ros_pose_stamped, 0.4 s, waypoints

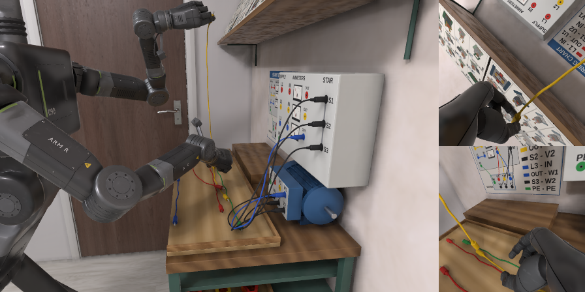R 501 182 77, -20 72 -67, 97 26 0, 14, tips 15 27 124, 15 68 125, 7 43 73, -10 40 66, -21 39 60. L 498 251 582, 75 63 20, -65 76 0, 1, tips 13 -35 125, 16 -57 126, 7 -44 66, -10 -42 58, -21 -41 53. Base. Camera 415 -754 418, 11 96 -28, 99 -11 -1
right_pose: {position: {x: 0.5007, y: 0.1823, z: 0.0770}, orientation: {x: -0.556, y: -0.725, z: -0.246, w: 0.324}}
right_gripper: {position: 0.0137}
right_thumb: {thumb_x: 0.0152, thumb_y: 0.0265, thumb_z: 0.1240}
right_index: {index_x: 0.0150, index_y: 0.0676, index_z: 0.1252}
right_middle: {middle_x: 0.0066, middle_y: 0.0430, middle_z: 0.0735}
right_ring: {ring_x: -0.0097, ring_y: 0.0403, ring_z: 0.0657}
right_little: {little_x: -0.0213, little_y: 0.0389, little_z: 0.0595}
left_pose: {position: {x: 0.4980, y: 0.2512, z: 0.5824}, orientation: {x: -0.218, y: 0.593, z: 0.268, w: 0.727}}
left_gripper: {position: 0.0013}
left_thumb: {thumb_x: 0.0130, thumb_y: -0.0345, thumb_z: 0.1248}
left_index: {index_x: 0.0158, index_y: -0.0572, index_z: 0.1260}
left_middle: {middle_x: 0.0067, middle_y: -0.0444, middle_z: 0.0659}
left_ring: {ring_x: -0.0097, ring_y: -0.0424, ring_z: 0.0584}
left_little: {little_x: -0.0212, little_y: -0.0406, little_z: 0.0530}
base: {forward: 0.0000, left: 0.0000, turn_left: 0.000}

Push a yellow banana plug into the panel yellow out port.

right_pose: {position: {x: 0.5010, y: 0.1855, z: 0.0747}, orientation: {x: -0.557, y: -0.725, z: -0.248, w: 0.322}}
right_gripper: {position: 0.0136}
right_thumb: {thumb_x: 0.0150, thumb_y: 0.0266, thumb_z: 0.1240}
right_index: {index_x: 0.0149, index_y: 0.0673, index_z: 0.1251}
right_middle: {middle_x: 0.0066, middle_y: 0.0431, middle_z: 0.0737}
right_ring: {ring_x: -0.0098, ring_y: 0.0403, ring_z: 0.0657}
right_little: {little_x: -0.0211, little_y: 0.0389, little_z: 0.0595}
left_pose: {position: {x: 0.4971, y: 0.2510, z: 0.5873}, orientation: {x: -0.216, y: 0.589, z: 0.269, w: 0.730}}
left_gripper: {position: 0.0000}
left_thumb: {thumb_x: 0.0145, thumb_y: -0.0433, thumb_z: 0.1225}
left_index: {index_x: 0.0168, index_y: -0.0490, index_z: 0.1234}
left_middle: {middle_x: 0.0067, middle_y: -0.0444, middle_z: 0.0660}
left_ring: {ring_x: -0.0098, ring_y: -0.0425, ring_z: 0.0583}
left_little: {little_x: -0.0208, little_y: -0.0406, little_z: 0.0531}
base: {forward: 0.0001, left: 0.0000, turn_left: 0.000}
